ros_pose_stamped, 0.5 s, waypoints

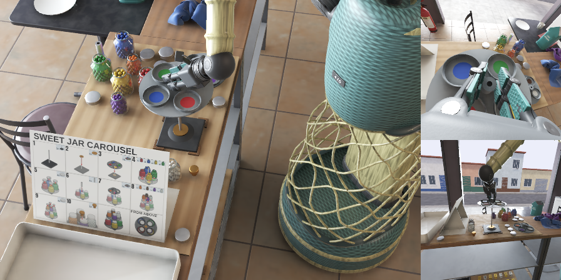R 645 -241 1092, 31 -67 -67, -91 -42 -1, 25. Base. Camera 1120 878 2388, -28 -53 -80, -87 50 -3
pose: {position: {x: 0.6451, y: -0.2411, z: 1.0916}, orientation: {x: 0.769, y: -0.496, z: 0.343, w: 0.215}}
gripper: {position: 0.0254}
base: {forward: 0.0000, left: 0.0000, turn_left: 0.000}

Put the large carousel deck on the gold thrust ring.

pose: {position: {x: 0.6447, y: -0.2402, z: 0.9475}, orientation: {x: 0.773, y: -0.489, z: 0.344, w: 0.212}}
gripper: {position: 0.0123}
